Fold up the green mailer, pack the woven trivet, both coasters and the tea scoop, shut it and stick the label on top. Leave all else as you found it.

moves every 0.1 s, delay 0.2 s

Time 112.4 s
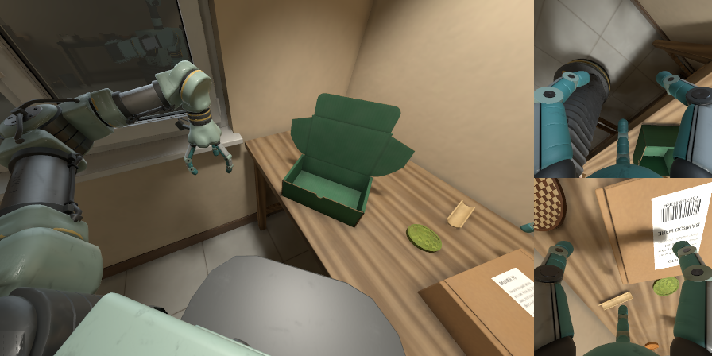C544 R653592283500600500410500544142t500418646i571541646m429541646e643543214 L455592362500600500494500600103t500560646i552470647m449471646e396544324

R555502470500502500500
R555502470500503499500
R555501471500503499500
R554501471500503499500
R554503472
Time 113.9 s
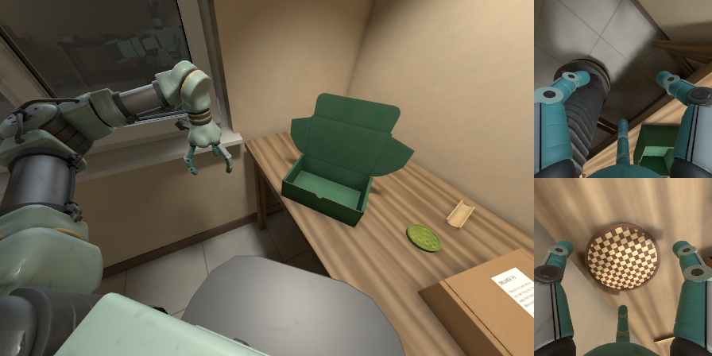C544 R698612260500600500414500550142t500418646i571541646m429541646e643549215 L455592362500600500494500600103t500560646i552470647m449471646e396544325

R502518500
R501522500
R500519499
R499510499
R499504499
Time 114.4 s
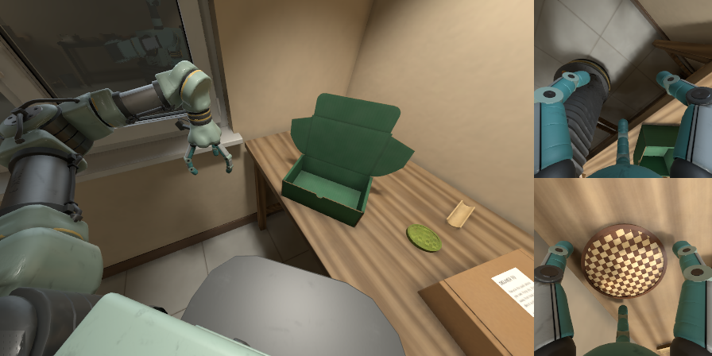C544 R699618260500600500414500550142t500418646i571541646m429541646e643551217 L455592362500600500494500600103t500560646i552470647m449471646e396544325

hold
Rt500505500i495497500m505497500
Rt500513500i489494500m511493500
Ri489494500m511494500
Rt500511500i491495500m509495500
Rt500504500i502501500
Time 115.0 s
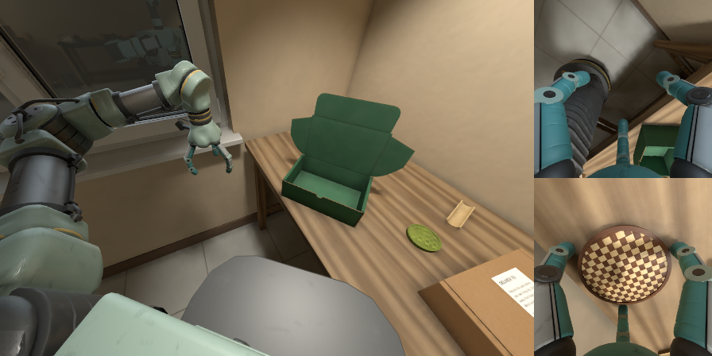C544 R699620260500600500414500550133t500425646i564537646m436537646e644552217 L455592362500600500494500600103t500560646i552470647m449471646e396544325

Rt500498502i495497502m505497502
Rt500503503i488493503m511493503
Rt500508503i480488503m516490503
Rt500510502i482490502m516492502
hold
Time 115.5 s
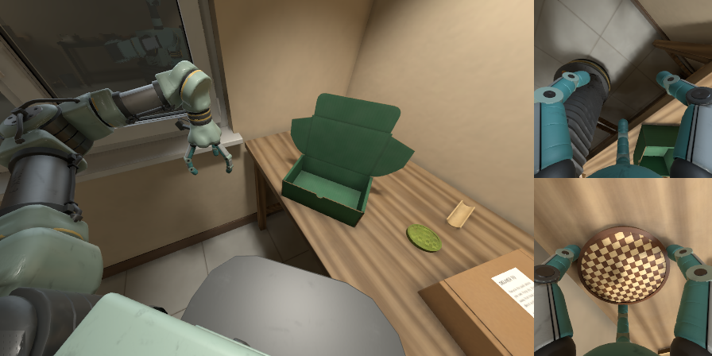C544 R699620261500600500414500550126t500428648i562535647m440534647e644552217 L455592362500600500494500600103t500560646i552470647m449471646e396544325

hold
R499494499
R499485499
R498464498
R497445498500499500500e499480500
R491435501500498500500
R482438507500496500500
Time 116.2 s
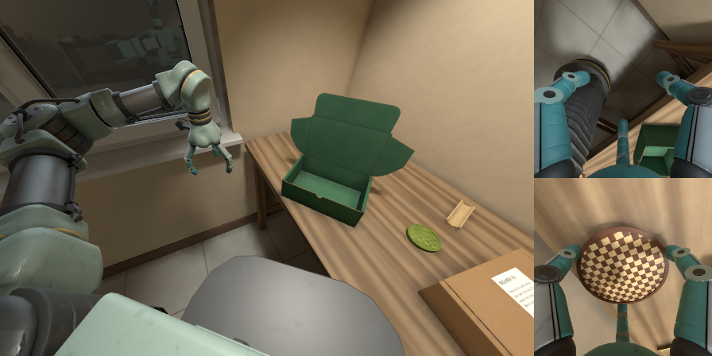C544 R698613260500600500414500550124t500428648i561535647m440533647e643549216 L455592362500600500494500600103t500560646i552470647m449471646e396544325

R466458518500494500500
R453479528500491500500
R443493534499489500500
R439497537500488500500i484490502
R438499537500488501500
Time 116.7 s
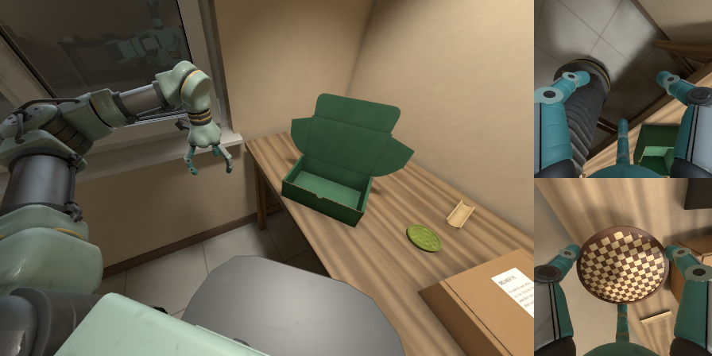C544 R687595267500600500410500543124t500428648i561535647m440533647e643545212 L455592362500600500494500600103t500560646i552470647m449471646e396544325

R438499538500488501500
R439499538500488501500
R438499538500488500500
R439499537501488500500e499489528
R439499537501488501500
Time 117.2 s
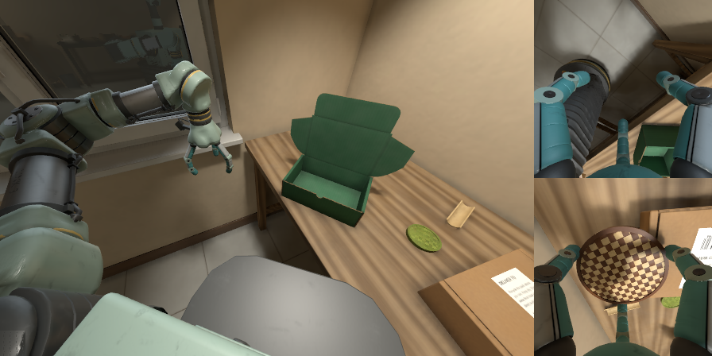C544 R661595284500600499403500526124t500428648i561534647m440533647e643543217 L455592362500600500494500600103t500560646i552470647m449471646e396544325

R439499537501488501500
R439499537500488501500
R439499538500488500500
R439499538500488500500
R439499538501488500500
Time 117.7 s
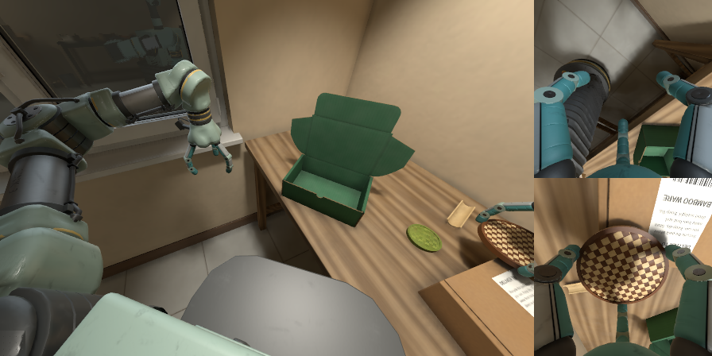C544 R635595300500600500400500508124t500428648i561534647m440533647e642538232 L455592362500600500494500600103t500560646i552470647m449471646e396544324

R439499537500488501500
R439499537500488501500i484489502m516493502e480491555
R439499537500488501500
R440499537501488500500
R440499537501488500500
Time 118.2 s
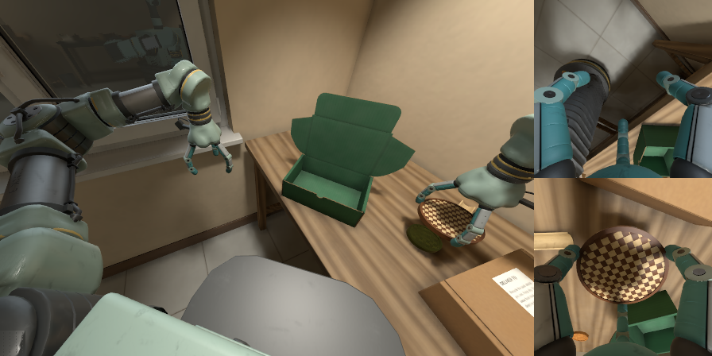C544 R608595317500600499401500490124t500428648i561534647m441533647e635535255 L455592362500600500494500600103t500560646i552470647m449471646e396544324

R440499538501488500500
R440499538500488501500
R440499537500488501500
R440499537500488501500
R440499537501488500500
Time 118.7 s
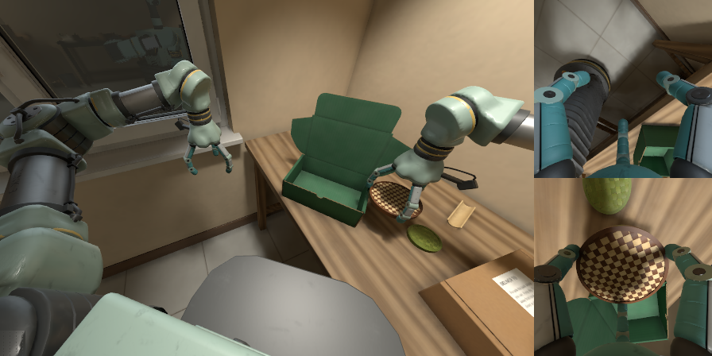C544 R582595334500600499404500472124t500428648i562533647m441533647e620533278 L455592362500600500494500600103t500560646i552470647m449471646e396544324

R440499537501488500500
R440499537501488500500
R443499535501489500500
R460499524501492500500
Rt501509501i482491502m514493501
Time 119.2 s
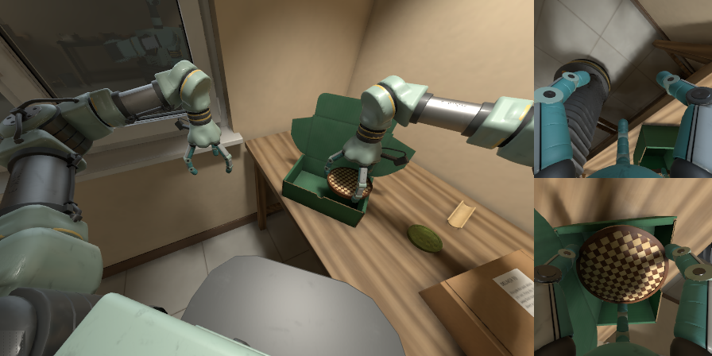C544 R556596350500600499411500455124t500428648i562533647m441533647e597533296 L455592362500600500494500600103t500560646i552470647m449471646e396544324

hold
hold
hold
hold
Rt501510502i483490502
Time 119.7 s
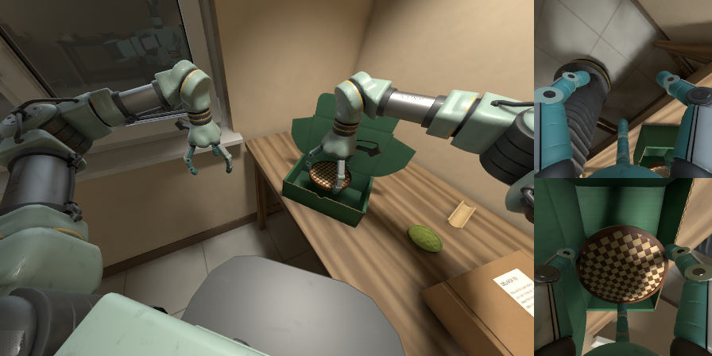C544 R549596355500600500413500450124t500427647i561533647m441532647e592533299 L455592362500600500494500600103t500560646i552470647m449471646e396544324

R501499498
hold
hold
Rt501510502
Rt501510502
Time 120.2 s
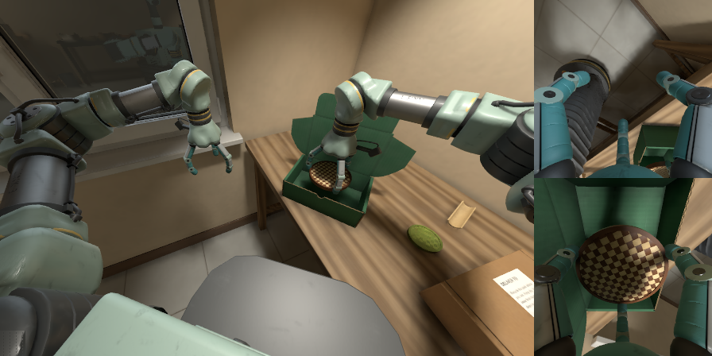C544 R549596355500600500413500450124t500427647i562533647m441532647e592533299 L455592362500600500494500600103t500560646i552470647m449471646e396544324

Rt501510502
Rt501510502
R501509499t501510502
R503526501t501510502i482490502
R504543501t501510502
R503551501t501510502
R502547500t502510502
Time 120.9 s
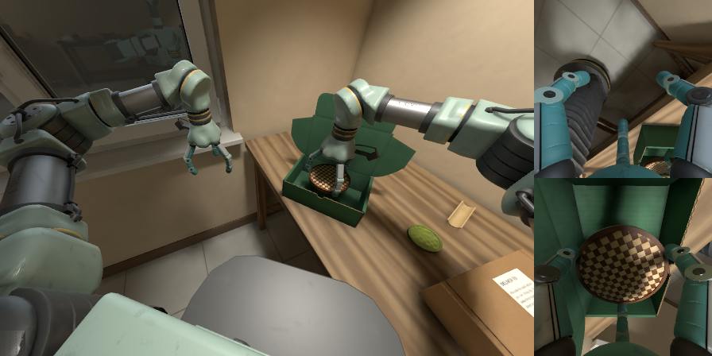C544 R549603356500600500413500450124t500427647i562533647m441532647e593538300 L455592362500600500494500600103t500560646i552470647m449471646e396544324

R501536498t502510502
R500522498t501505501i491495502m507496501
Rt500500499i500500501m500500501
Rt500498500i501501500m499501500
Rt500497500i502501500m498501500
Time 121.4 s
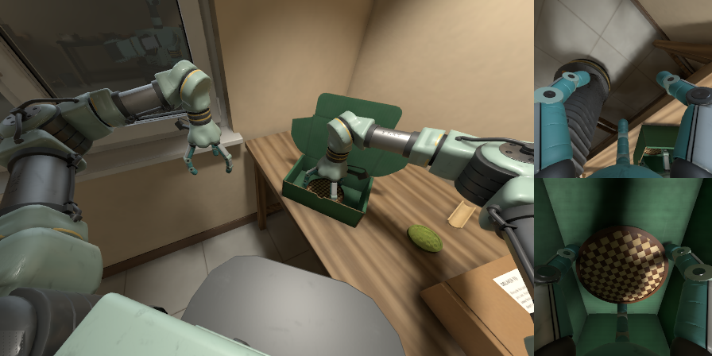C544 R550618356500600500413500450126t500427647i562534647m440533647e593548301 L455592362500600500494500600103t500560646i552470647m449471646e396544324

Rt500496501i503502500m497502500
Rt500497500
Rt500499500m497503500
Rt500501500i500501500m498502500
Rt500502500i500501500m498502500
hold
Ri500501500
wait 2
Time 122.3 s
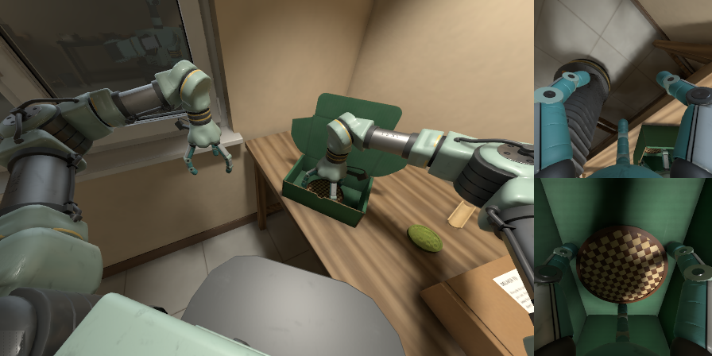C544 R550618356500600500413500450136t500424647i566537647m434537647e593548301 L455592362500600500494500600103t500560646i552470647m449471646e396544324

R500475498t500508500i493497500m507497500
R500451497t500511500i490495500m510495500
R503433494t500511499i490495499
R509435489t500507499i492495499m509495499
R526454480t500504499i497498499m503499499
R543475471t500504500i497498500m503498500
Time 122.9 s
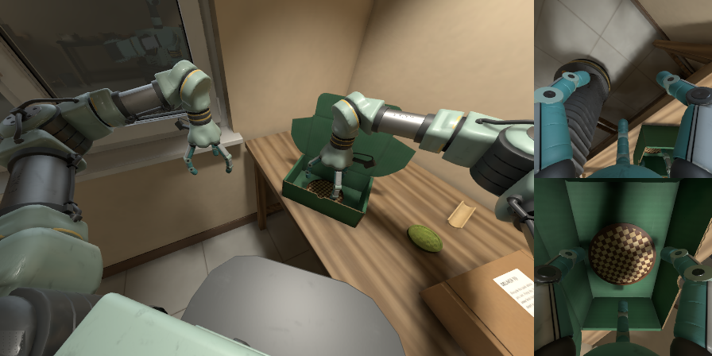C544 R550600354500600500413501450112t500437647i555532646m444532647e594536298 L455592362500600500494500600103t500560646i552470647m449471646e396544324

R556492464t500496501i495497501m503498501
R560497462t500501501i490494501m510494501
R561499461t500500499i499500500m500500499
R560499461t500506500i496498500m505497500
R560499461t500502499i505503499m496503499
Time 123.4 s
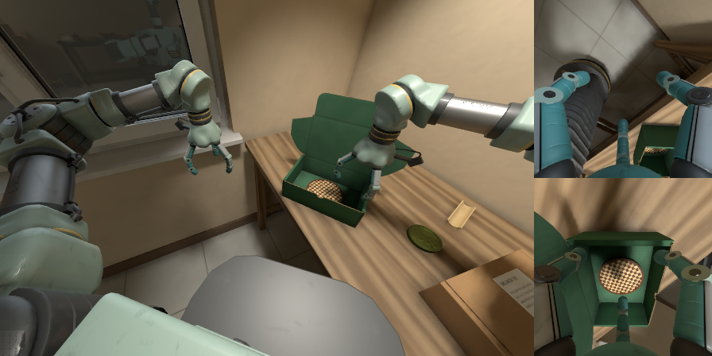C544 R572594341500600501413500450098t500438647i547527647m452527647e614532283 L455592362500600500494500600103t500560646i552470647m449471646e396544324

R559499461t500501500i504502500
R560499461
R559501461i502501500m498501500
R557509463
R552521466
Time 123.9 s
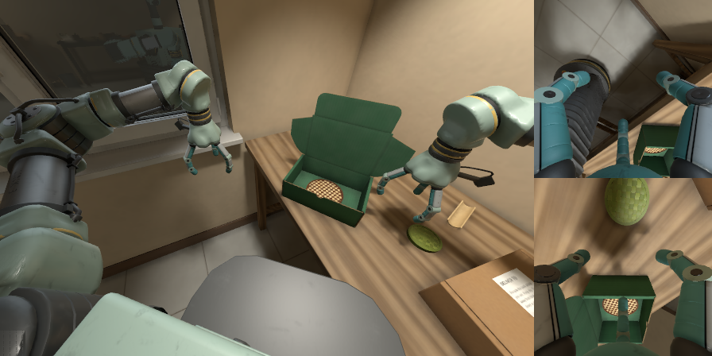C544 R598594324500600500413500450103t500440647i552530647m449530646e631533261 L455592362500600500494500600103t500560646i552470647m449471646e396544324

R539539474
R525551483
R512541491
hold
R500505499500500500500
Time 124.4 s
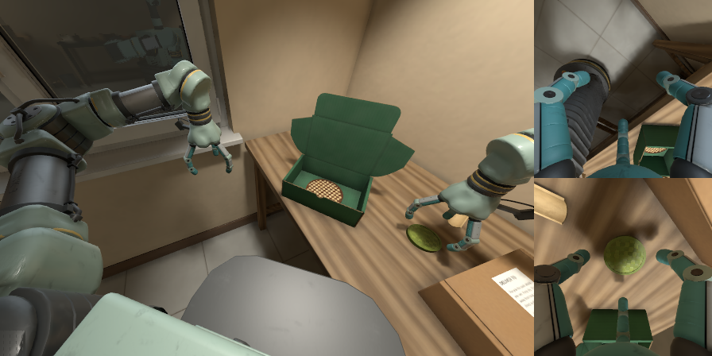C544 R614610314500600500413500450104t500440647i552530647m448530647e638542249 L455592362500600500494500600103t500560646i552470647m449471646e396544324

R499499499
hold
R499500499
R498509499
R497519498
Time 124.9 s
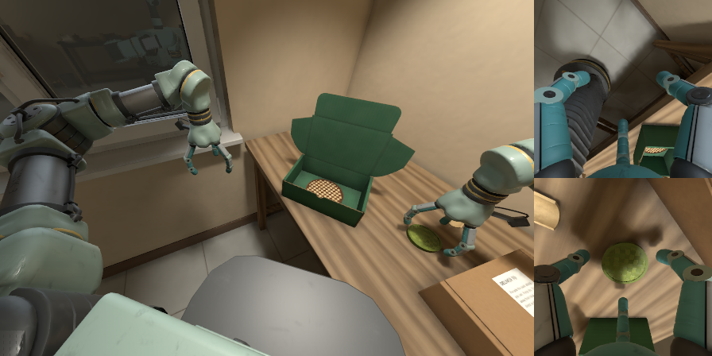C544 R614612314500600500413500450104t500440647i552530647m448530647e638543248 L455592362500600500494500600103t500560646i552470647m449471646e396544324

R497522498
R498519498
R499511499
hold
hold
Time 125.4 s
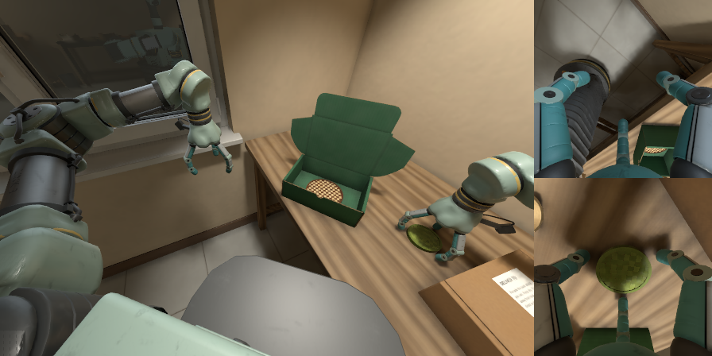C544 R613619314500600500413500450104t500440647i552530647m448530646e638547249 L455592362500600500494500600103t500560646i552470647m449471646e396544324

Rt500505500i496498500m504498500
Rt500513500i489494500m511494500
hold
Ri489494500m511494500
Rt500504500i495498500m505497500
Rt500503500i495498500m504497500
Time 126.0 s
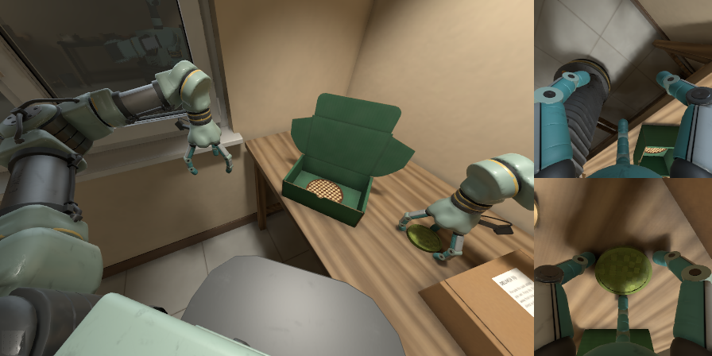C544 R613619314500600500413500450085t500451647i545525646m456526646e639547249 L455592362500600500494500600103t500560646i552470647m449471646e396544324

Rt500501500i497499500m502498500
Rt500505499i492495499m508495499
Rt500509498i486492498m514492498
Rt500511499i484491498m516491498
Rt500510499
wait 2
R501495499
R501486499
R500465499e499481498
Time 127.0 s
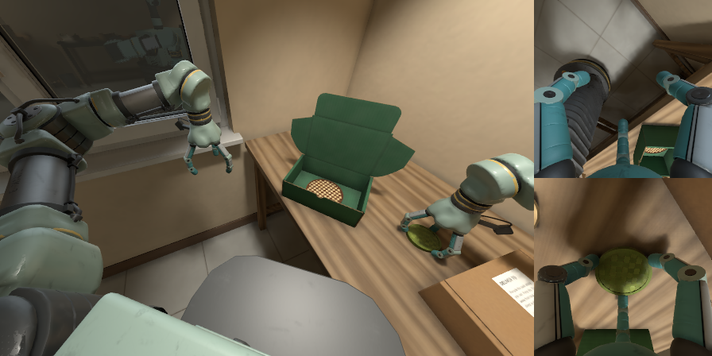C544 R613619314500600500413500450078t500454646i541523646m459524646e639547249 L455592362500600500494500600103t500560646i552470647m449471646e396544324

R498446498e498473497
R492436501e495468502
R484440505e491469510
R469459517
R455480527
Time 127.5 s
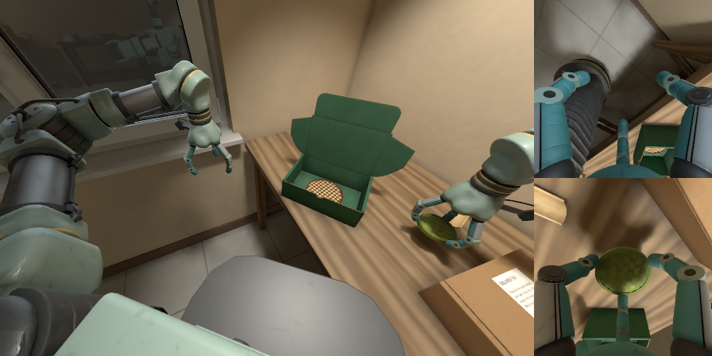C544 R612600315500600500413500450078t500454647i541523646m459524646e637536249 L455592362500600500494500600103t500560646i552470647m449471646e396544324

R445494535
R441499537
R441501537
R441500537
R441501537
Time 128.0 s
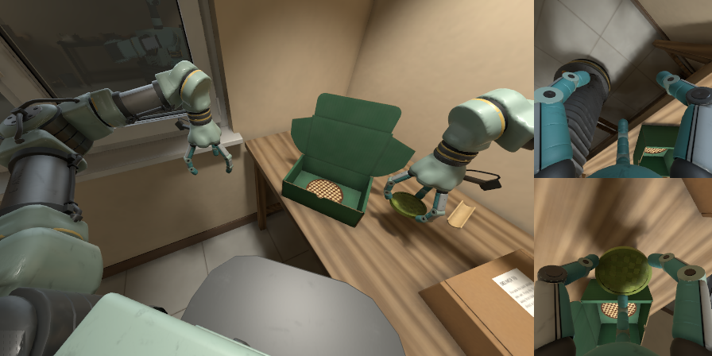C544 R590595329500600499413500450078t500454647i541523646m459524646e626532268 L455592362500600500494500600103t500560646i552470647m449471646e396544324

R441500537
R441501537
R442500537
R442500537
R445500534
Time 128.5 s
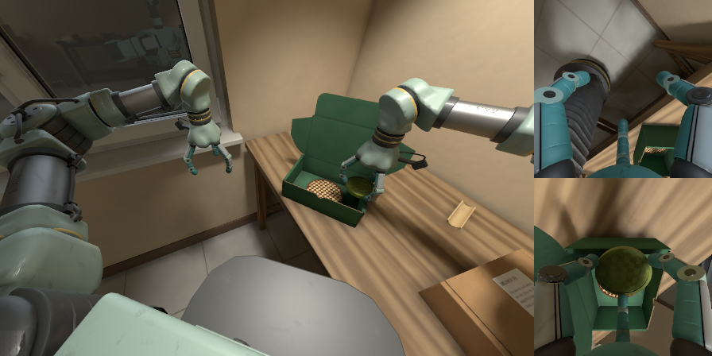C544 R564596345500600499413500450078t500454647i541523646m459524646e607533289 L455592362500600500494500600103t500560646i552470647m449471646e396544324

R461500523
R481499511
R496499502
hold
hold
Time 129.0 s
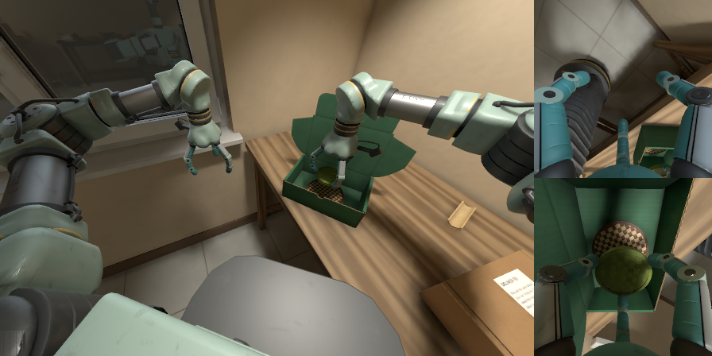C544 R549596355500600499413500450078t500454647i541523646m459524646e593533299 L455592362500600500494500600103t500560646i552470647m449471646e397544324

hold
hold
R502515500
R504531501
R504544501
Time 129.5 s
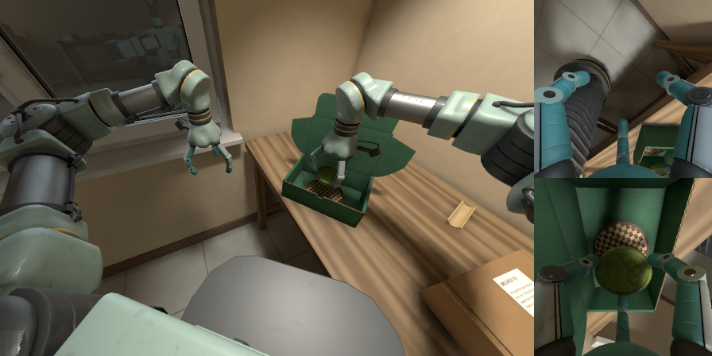C544 R549597355500600500413500450078t500454647i541523646m459524646e593534299 L455592362500600500494500600103t500560646i552470647m449471646e396544324

R502543500
R501535499
R500525498t500507499i489494499m512495499
R500513498t500503500i496498500m504498500
Rt500499500i501500500m499500500
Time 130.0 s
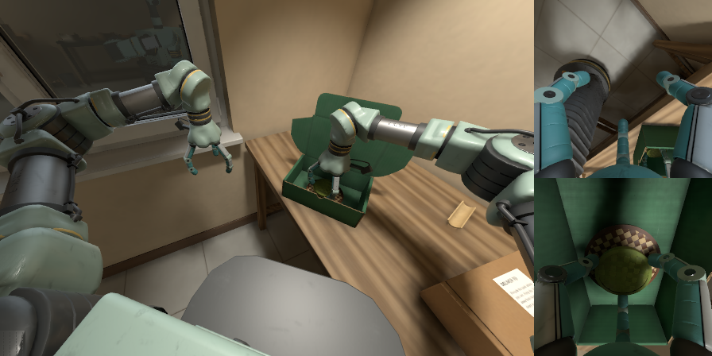C544 R550614355500600500413500450079t500454647i541523646m459524646e593545300 L455592362500600500494500600103t500560646i552470647m449471646e396544324

Rt500498500i502501500m498501500
Rt500497500i503502500m497501500
Rt500496500i503502500m497502500
Rt500495500i503502500m497502500
Rm498501500
Ri501501500
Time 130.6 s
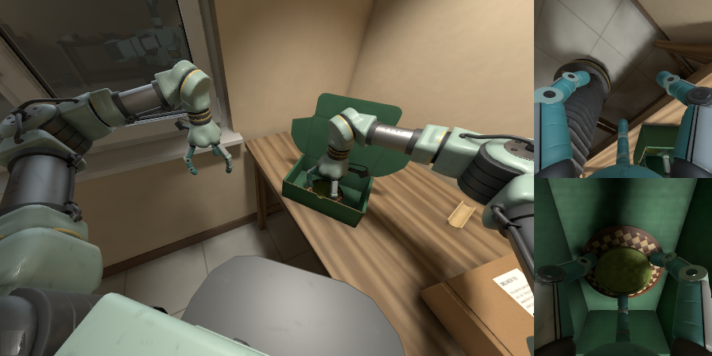C544 R550615356500600500413500450087t500450647i545525647m455526647e593546300 L455592362500600500494500600103t500560646i552470647m449471646e396544324

hold
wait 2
R500476498500499500500t500502500i498499500m503499500 L492498515500485500500
R500454496500497500500t500506500i493496500m508496500 L483498532500470500500
R500440492501491500500t500502500i498499500m502499500 L476498545500458500500
R500444485500484500500t500507499i492495499m508496499 L474498548500455500500
